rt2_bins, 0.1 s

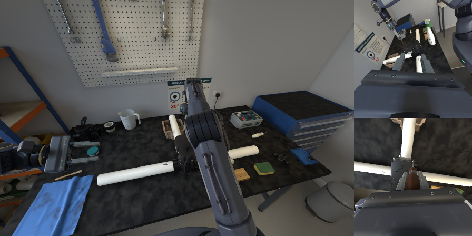R 599 -222 287, 1 1 -100, 23 -97 0, 27. L 404 210 374, 14 -94 -30, -88 3 -48, 42. Base. Camera 56 -18 745, 78 -18 -60, -23 -97 0

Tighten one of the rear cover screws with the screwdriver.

0 128 128 128 127 128 122 255 128 128 128 128 128 128 157 128 128 128
